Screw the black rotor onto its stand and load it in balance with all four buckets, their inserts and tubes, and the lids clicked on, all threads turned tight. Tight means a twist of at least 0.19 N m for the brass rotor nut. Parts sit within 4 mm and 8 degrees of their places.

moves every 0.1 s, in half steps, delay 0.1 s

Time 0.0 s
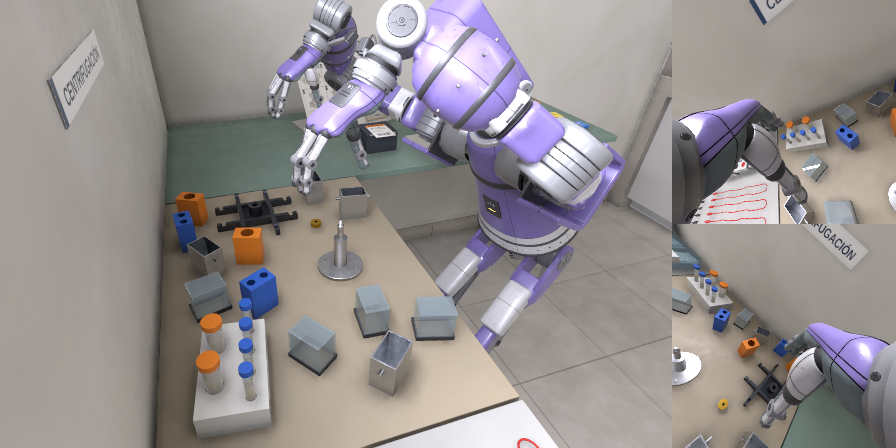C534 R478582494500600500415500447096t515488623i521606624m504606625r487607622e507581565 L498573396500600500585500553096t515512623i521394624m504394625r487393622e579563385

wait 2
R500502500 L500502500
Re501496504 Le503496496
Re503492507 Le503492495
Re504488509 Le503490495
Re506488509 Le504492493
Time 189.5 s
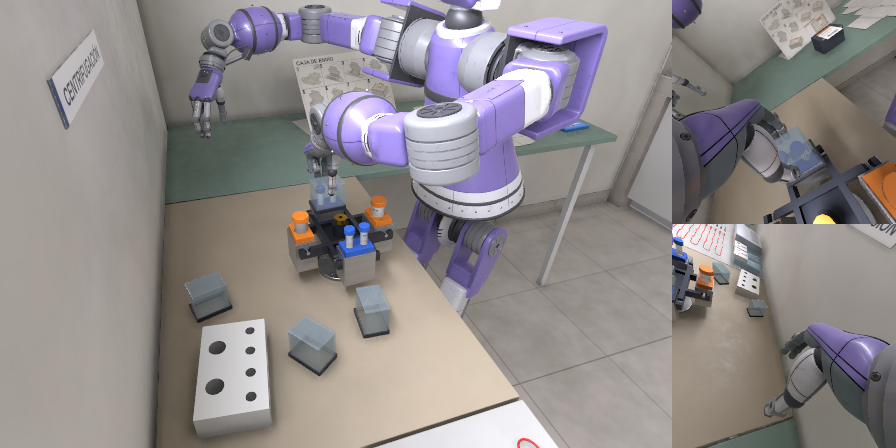C534 R422599512500600500472500404081t515499625i524595626m506595625r490540566e486549577 L494618468502600500532499405043t516486624i523427625m506428625r490457556e534555381

L503506496
L500494498i499513497m499514496
L500482498
L500476500496500497500
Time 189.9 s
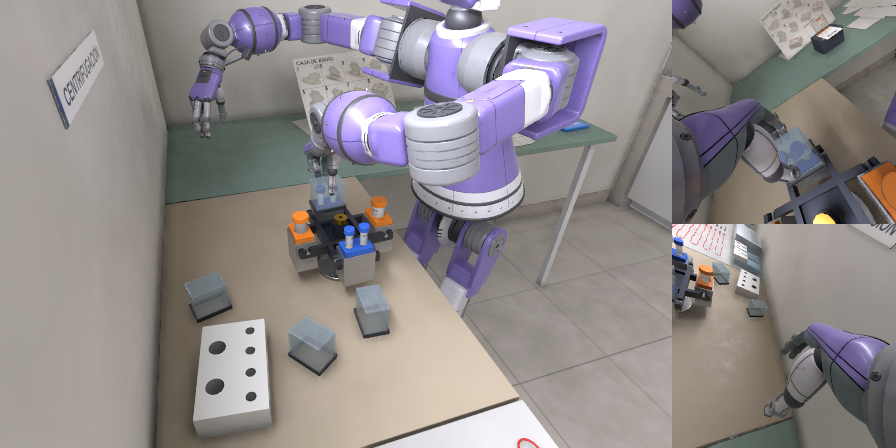C534 R421599512500600500472500404081t515499625i524595626m506595625r490540566e487549577 L494616468503600500532499405043t516486625i523427625m506427625r490457556e534554381

L497476504495500495500
L494482507493500494500
L492488509491500492500
L493492505493500494500
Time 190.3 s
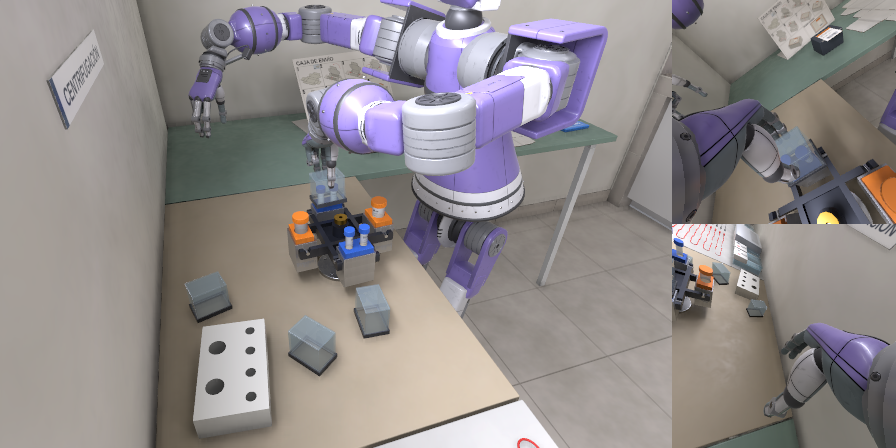C534 R422599512500600500472500404081t515499625i524595626m506595625r490540566e487549577 L494612468506600496532494405043t516486625i523427625m506427625r490457556e531550384

L497496504496500497500
hold
hold
hold
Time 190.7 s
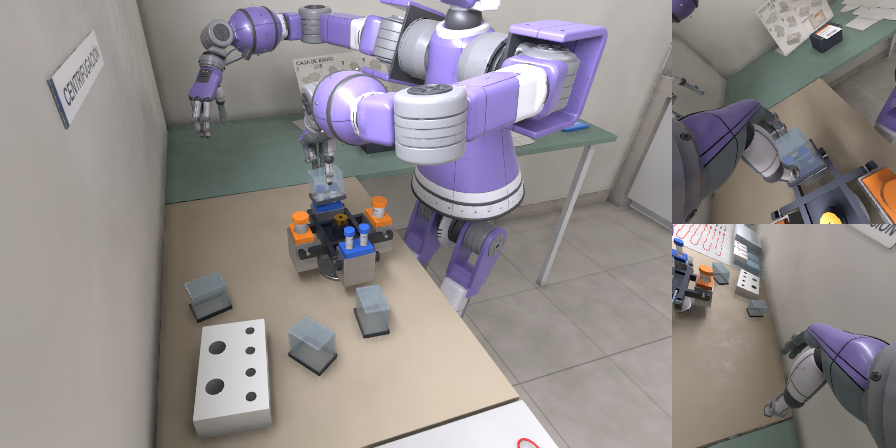C534 R422599512500600500472500404081t515499625i524595626m506595625r490540566e487549577 L493611469508599493532491406043t516486625i523427625m506427625r490457556e530550385

hold
hold
hold
hold
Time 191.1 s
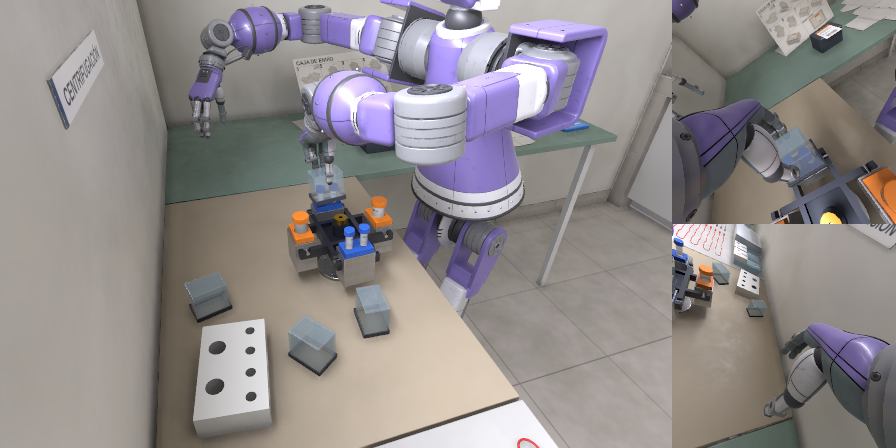C534 R422599512500600500472500404081t515499625i524595626m506595625r490540566e487549577 L493611469508599493532491406043t516486625i523427625m506427625r490457556e530550385

hold
L500512502498502500500
L500522502498504500500e492504509
L500522502
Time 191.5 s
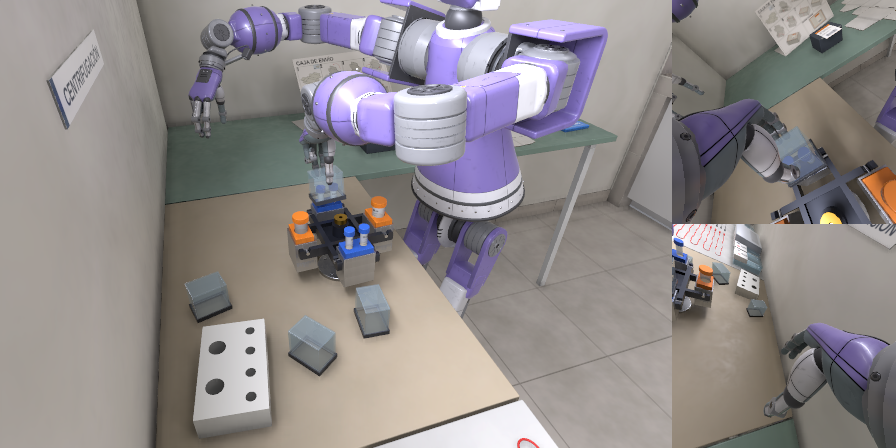C534 R422599512500600500472500404081t515499625i524595626m506595625r490540566e487549577 L493613469508599492531490405043t516486625i523427625m506427625r490457556e530550386

L498514498
L503508495
L508502491503500505500
L515502489514500513500
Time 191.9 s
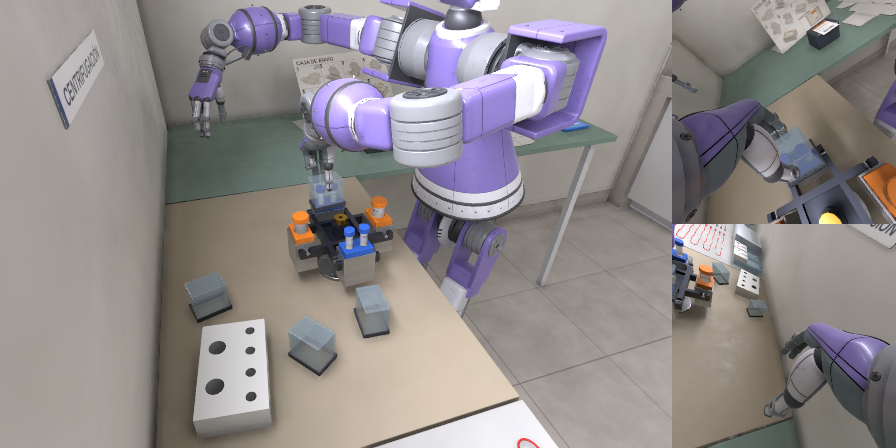C534 R422599512500600500472500404081t515499625i524595626m506595625r490540566e487550577 L493616468508599492530490405043t516486625i523427625m506427625r490457556e531551384

L517504487520500521500
L512504490517500516500
L505504497509500508500
L495504503502500500500
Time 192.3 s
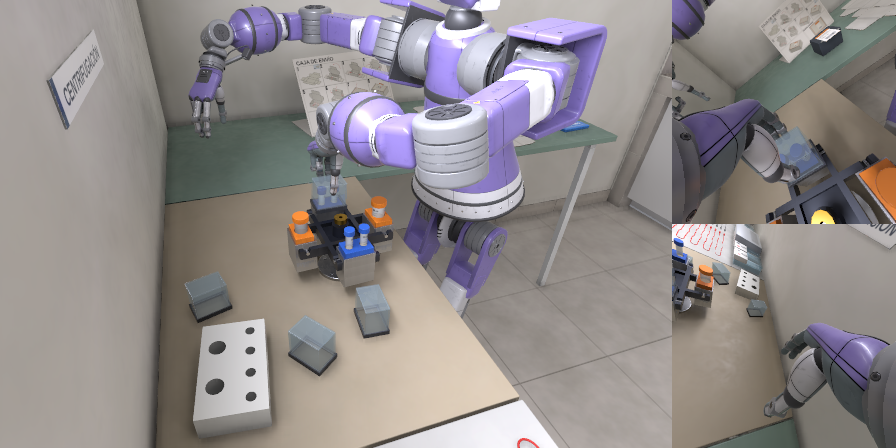C534 R422599512500600500472500404081t515499625i524595626m506595625r490540566e487550577 L496616467496600504531505405043t516486625i523427625m506427625r490457556e538556378

L490504508498500498500
L488504508493500492500
L492506507490500488500
L497510504
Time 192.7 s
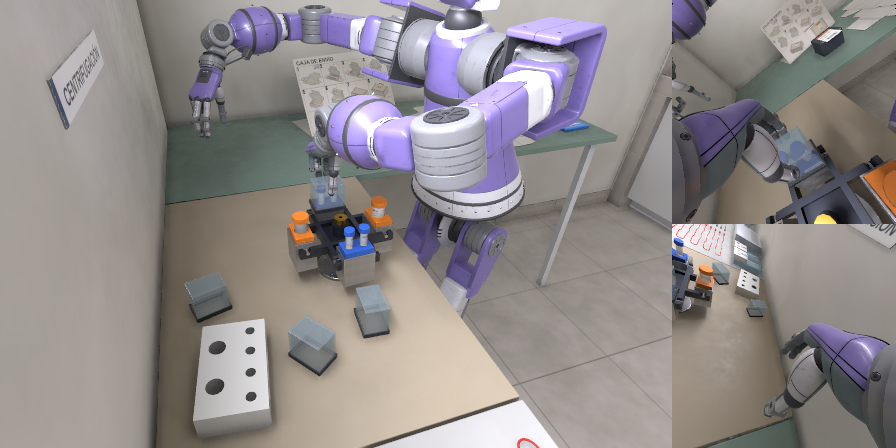C534 R422599512500600500472500404081t515499625i524595626m506595625r490540566e487550577 L494617468500600501531501405043t516486625i524427625m506427625r490457556e534555381

L500514500496500497500
L503512496
hold
hold
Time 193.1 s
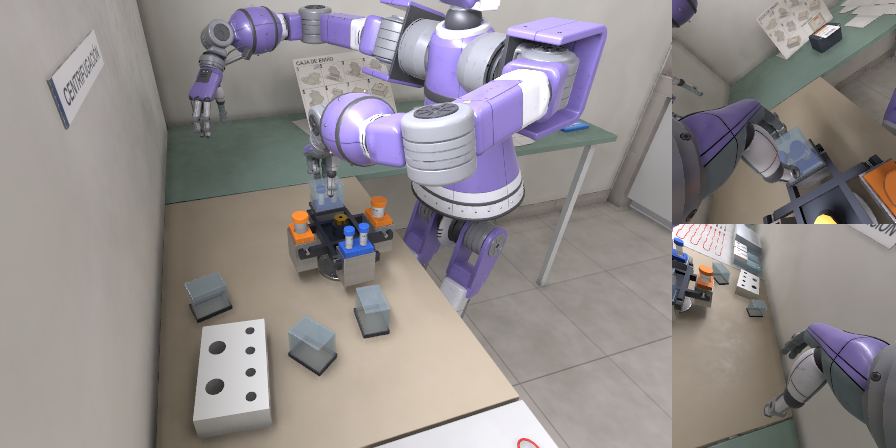C534 R422599512500600500472500404081t515499625i524595626m506595625r490540566e487549577 L494619468502600499531498405043t516485625i523427625m506427625r490457556e534555381

hold
hold
hold
L500524498t502468492i498516496m500516494
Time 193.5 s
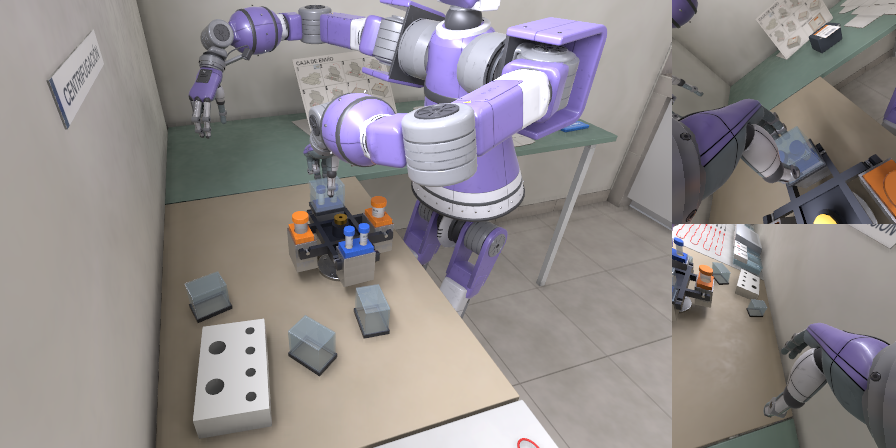C534 R422599512500600500472500404081t515499625i524595626m506595625r490540566e487550577 L494619468502600499531498405043t516486625i523427625m506427625r490457556e534555381

L500536498t503460488i498520495m500520492
L503534496t503459487
Lt503458487m499519494
L503514495
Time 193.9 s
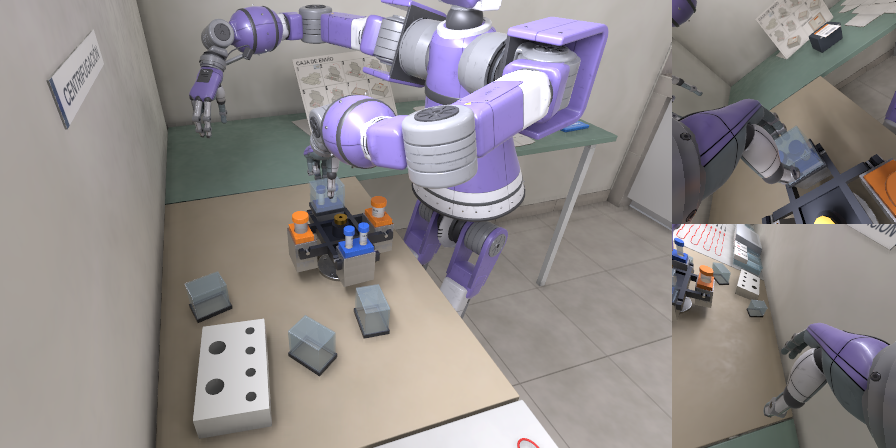C534 R422599512500600500472500404081t515499625i524595626m506595625r490540566e487549577 L494620468501600499531499405042t516486624i523428625m507429624r490457556e534556382

L503498495e500492498
L501488496e502486498
L501482496e502486498
L500484498e502488498
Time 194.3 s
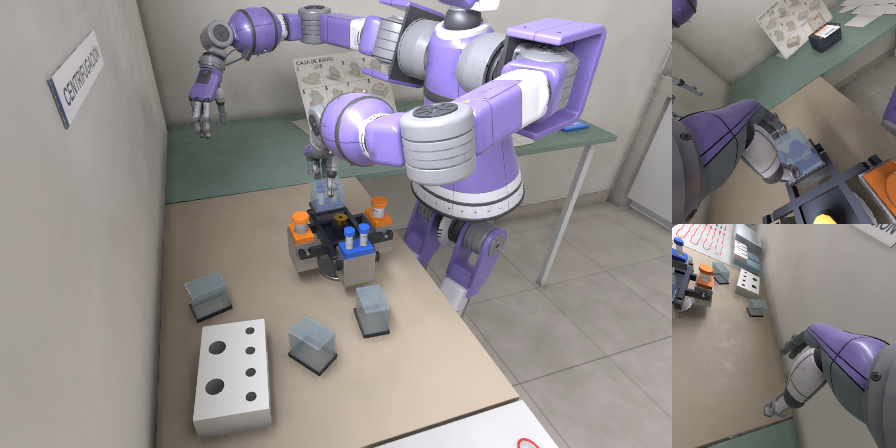C534 R421599512500600500472500404081t515499625i524595626m506595625r490540566e487549577 L494618468502600499531498405043t516485624i523427625m506428625r490457556e534554381

L502492498
hold
hold
hold
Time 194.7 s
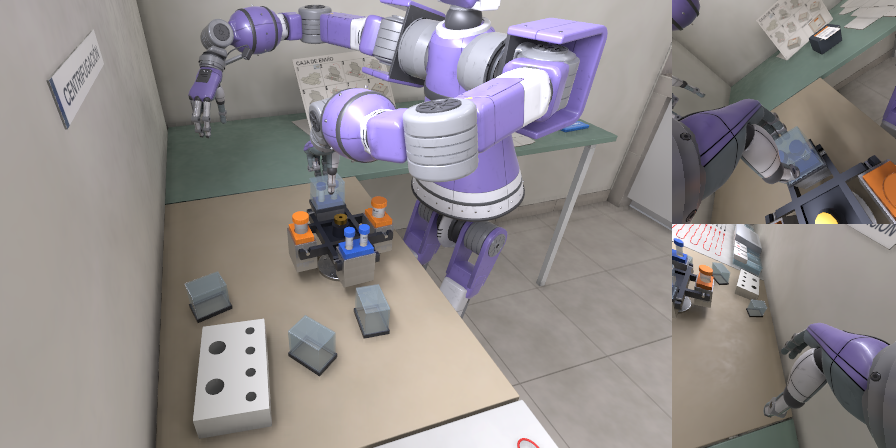C534 R421599512500600500472500404081t515499625i524595626m506595625r490540566e487549577 L494617468502600499531498405043t516485624i523427625m506428625r490457556e534554381

hold
hold
hold
hold
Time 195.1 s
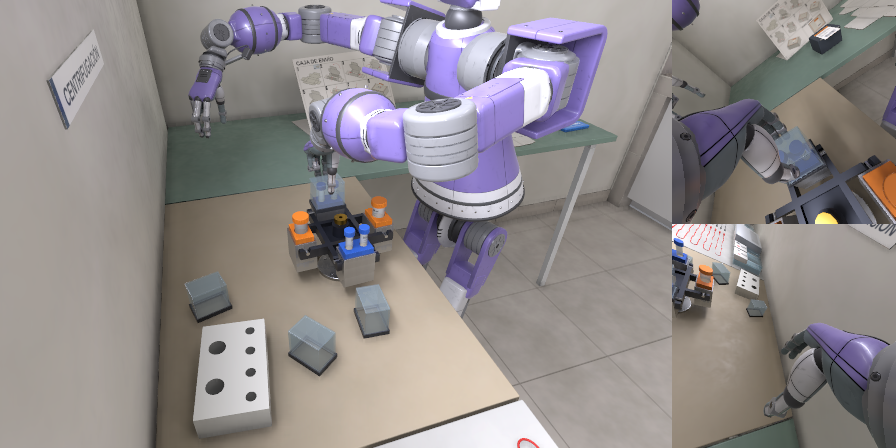C534 R422599512500600500472500404081t515499625i524595626m506595625r490540566e487549577 L494617468502600499531498405043t516485624i523427625m506428625r490457556e534554381

R501506486500504500500 L500508500
R503512468500506500500 L500514500t502469492i499516496m500516494
R506520440500512500500 L500512498t500489499i500505499m500506499
R509528418500516500500 L500502498t500501500i500499500m500499500
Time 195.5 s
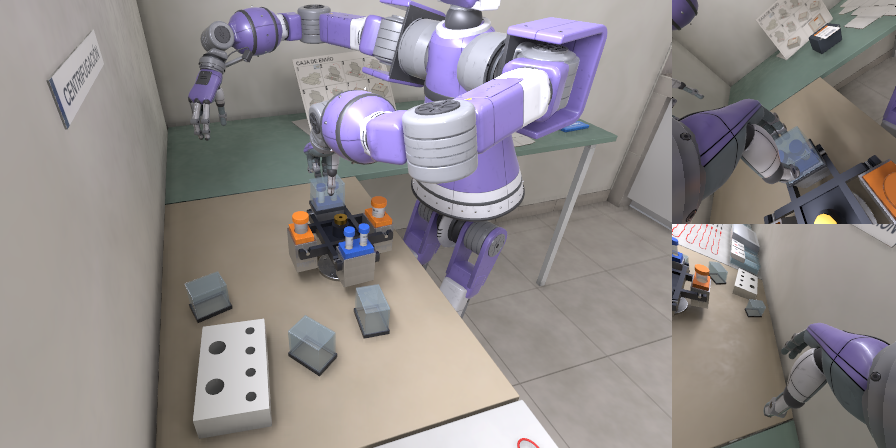C534 R422601508500600500469500405081t515499625i524595626m506595625r490540566e485549575 L494618468502600499531498405043t516485624i524427625m506427625r490457556e534555381

R510532404500520500500 Lt500501500
R511536396500520500500e456484456 L500494498t500501500i500498500m500498500
R511536396500520502500 L500484498t500501500i500498500m500498500
R509532400500522502500 L501470496t500504500i500494500m500494500r500501501
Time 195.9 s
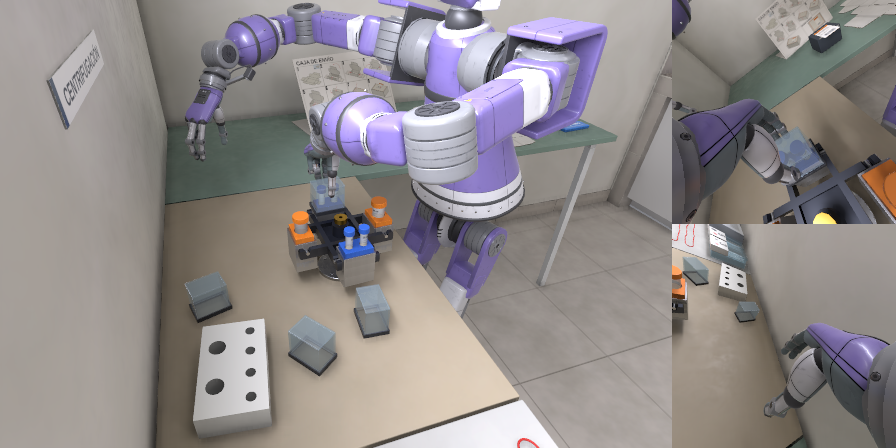C534 R424608488500600501456501410081t515499625i524595626m506595625r490540566e476546566 L494618468502600499531498405048t516488624i524425625m506425626r490457556e534554381

R511534398498522500500 L504456480t500506500i500491500m500491500r500501505
R511534398498520500500 L509456459t499503500r500501505
R511534398500520500500 L513466429500502500500i500496500r500501505e555482454
R509534396500522500500 L518480406t499499500r500501505e573492446
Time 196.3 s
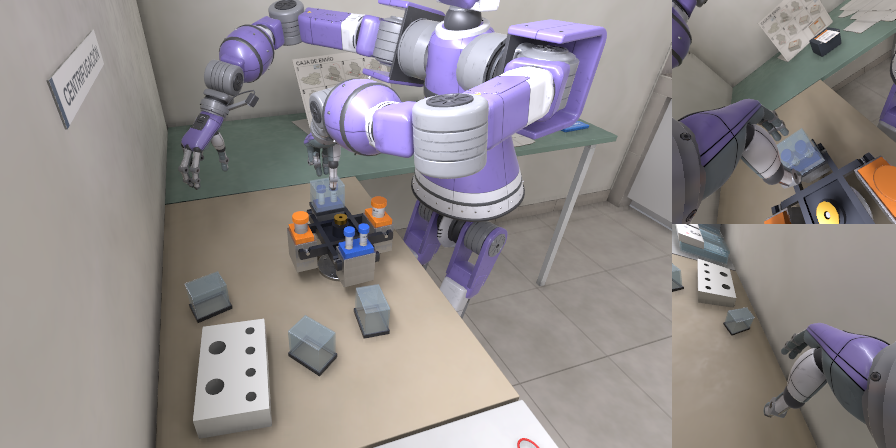C534 R426615466500600501443501418081t515499625i524595626m506595625r490540566e466545550 L496609462502600498530498405061t515493624i524416625m506416626r490458561e540550375

R509536396498522502500 L520488396502502500500t500499500r500501504e581500443
R511538396498522502500 L520494394t500499500r500501503e584506448
R511536398500522500500 L521494392500502500500
R509530400500522500500 L520492396
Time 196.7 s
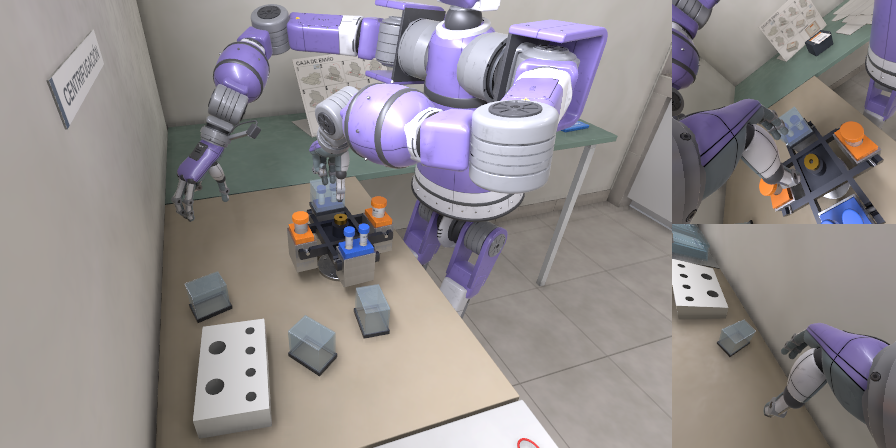C534 R429622444500600500431500428081t515499625i524595626m506595625r490540566e459548529 L500607440501600500529499404061t515492624i524416625m506416626r490460565e558550364

R511538398500522500500e491528388 L520494394
R511536400500520502500e501528388 L520492394498502500500
R510536404500520502500e510530392 L520492394
R507532416498518502500e516530403 L520492396500502500500
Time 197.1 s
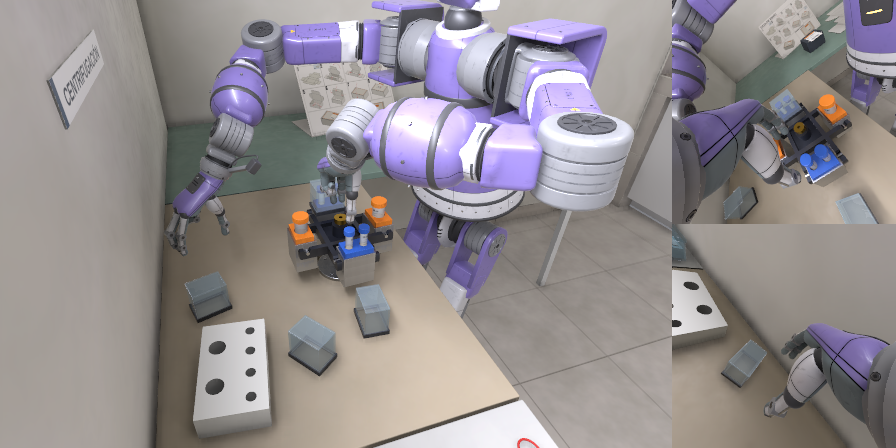C534 R431630423500600501421501439081t515499625i524595626m506595625r490540566e459554505 L504605418501600499528499404060t515491624i524416625m506416626r490460566e574551359

R506538440500512500500 L520494396500502498500
R503534468500508500500 L520492396
R500526488 L517492397498502500500e535494497
R498518498 L518494393e529494498
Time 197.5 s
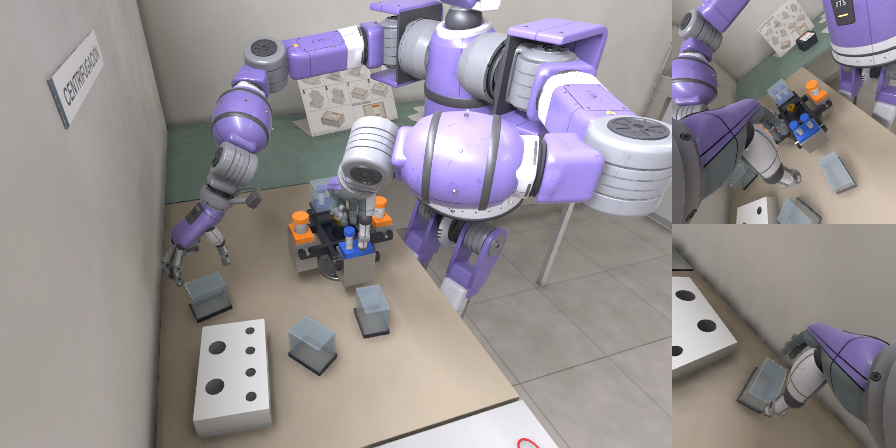C534 R432637412500600501416501446081t515499625i524595626m506595625r490540566e462559494 L509603395501600500527499404060t515491624i524416625m506416626r490460566e584552358

L520494394500502500500e521496498
L520494394500502500500e515498499
L518490393e506496499
L520492396498502500500e496496499
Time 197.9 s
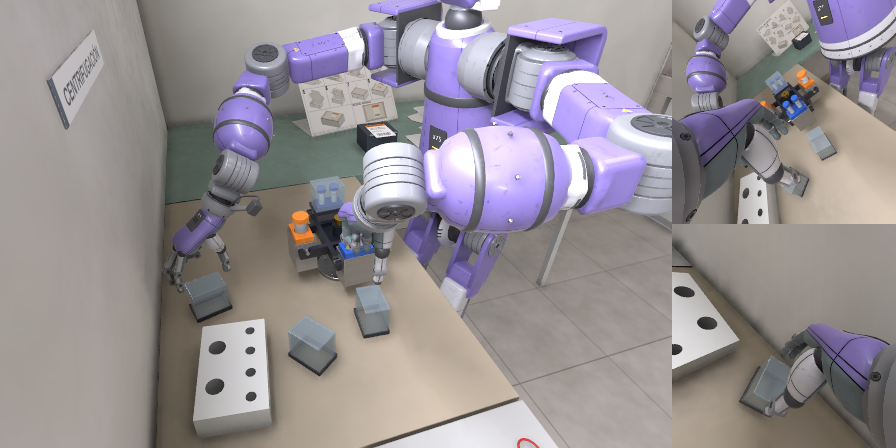C534 R432638412500600500416500446081t515499625i524595626m506595625r490540566e462560494 L513602373500600500525500403060t515491624i524416625m506416626r490460566e587551358

L519494398e486498499
L520492396498502500500e477498501
L517494397498502500500e467496503
L515496407
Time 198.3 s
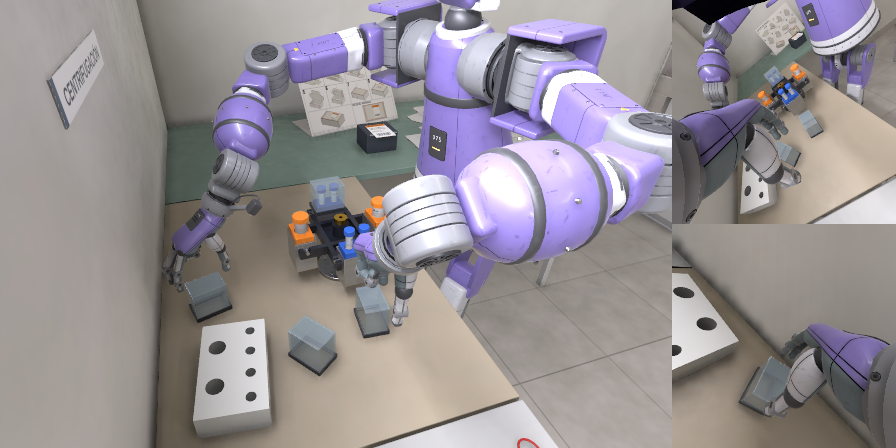C534 R432638412500600500416500446081t515499625i524595626m506595625r490540566e462559494 L518600351500600500524500403060t515491624i524416625m506416626r490460566e583550358

L510498431
L507496455498502500500
R500500500 L503498478
hold
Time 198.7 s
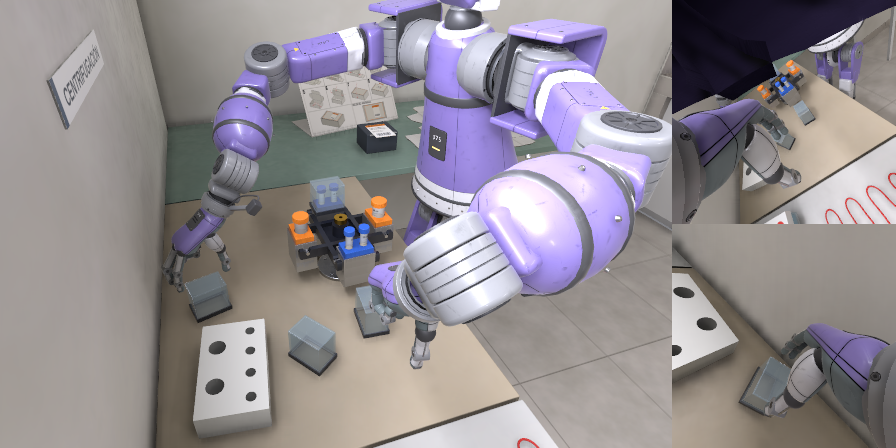C534 R432638412500600500416500446081t515499625i524595626m506595625r490540566e462560494 L520599337500600500523500403060t515491624i524416625m506416626r490460566e577550359

hold
hold
R500506500
R500514500
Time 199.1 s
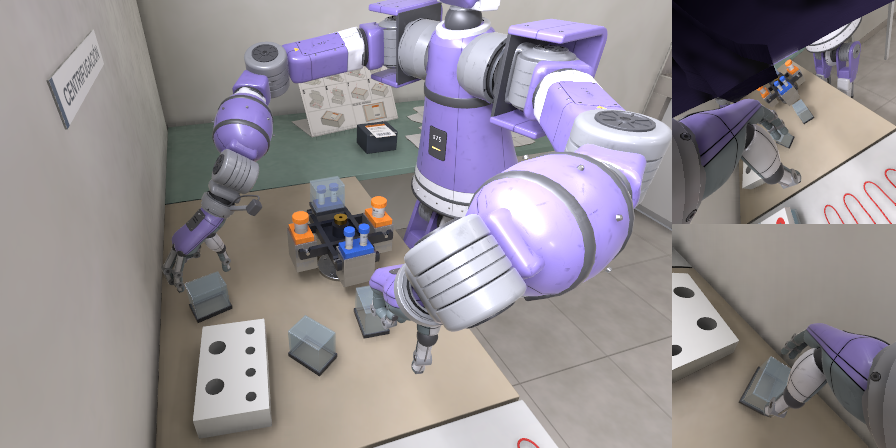C534 R432639412500600500416500446081t515499625i524595626m506595625r490540566e462560494 L520599337500600500523500403060t515491624i524416625m506416626r490460566e577550359

R502524500500498500500
R502530500t500502500i500499500m500497500
R500530500t500504500i500497500m500495500
R500522500t500504500m500495500
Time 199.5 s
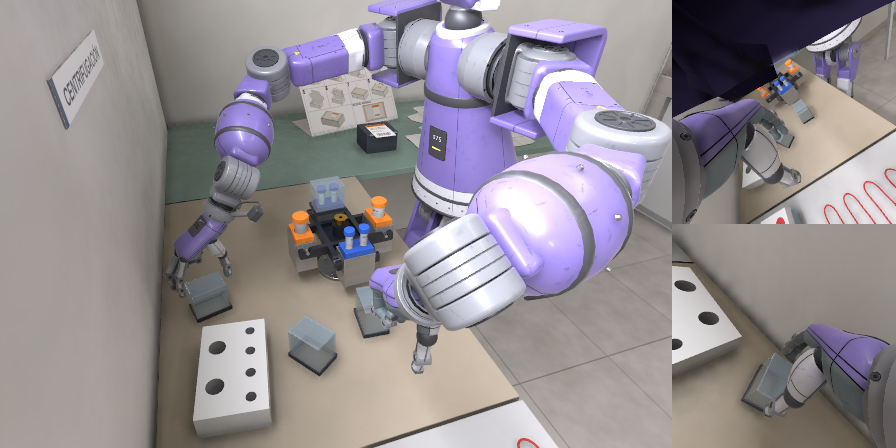C534 R433644412500600500416500445079t515500625i524594626m506594625r490540566e463564493 L520599337500600500523500403060t515491624i524416625m506416626r490460566e577550359

R500512500t500504500i500497500m500495501
Rt500504500i500497500m500495500
Rt500504500i500497500m500495500
Rt500499500i500497500m500500499
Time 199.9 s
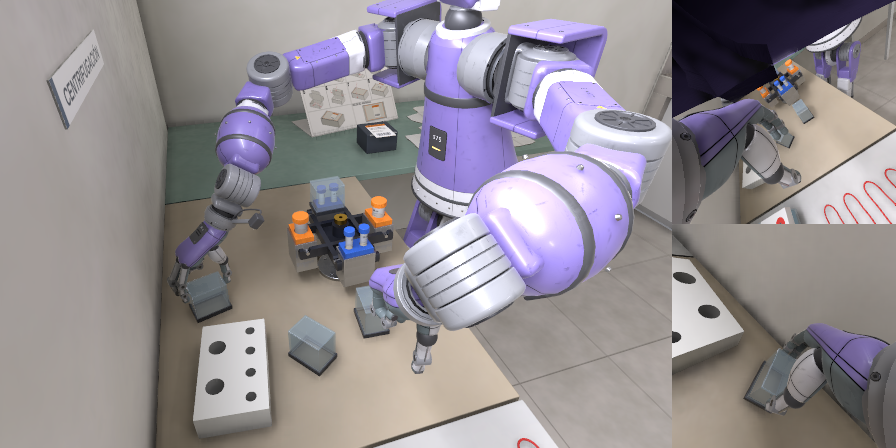C534 R432646412500600500416500445070t515504625i524590626m506588625r490540566e463565493 L520599337500600500523500403060t515491624i524416625m506416626r490460566e577550359

R502498500i500497500m500501500
R504486501500498500500i500497500
R509470506500492500500i500497500
R526446514498478500500i500497500e484456539
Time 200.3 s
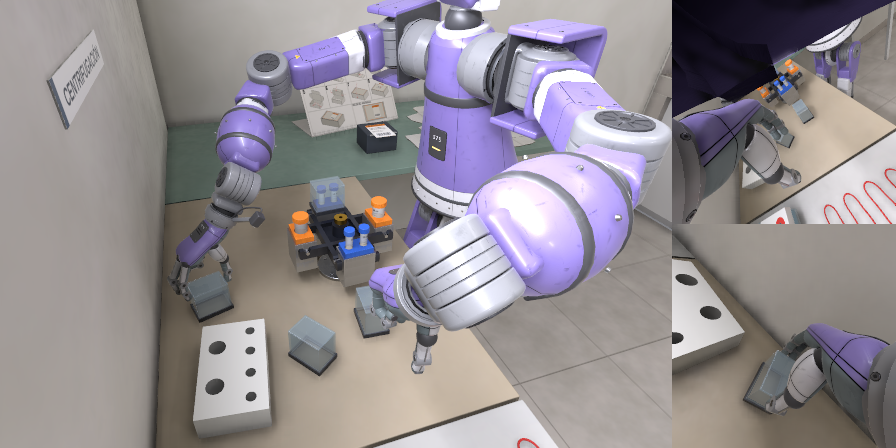C534 R433643412500600500418500443071t515502625i524587626m506589625r490540566e462563494 L520599337500600500523500403060t515491624i524416625m506416626r490460566e577550359

R544428524498464498500t500505500i500499500m500497500
R559418531499452496500t500516500i499495500m500492499r500500498
R566420536499446494500t501526498i499490499m500487498r500500497
R568416537499444494500t500501500i500497500m500497500r500500501e492436568
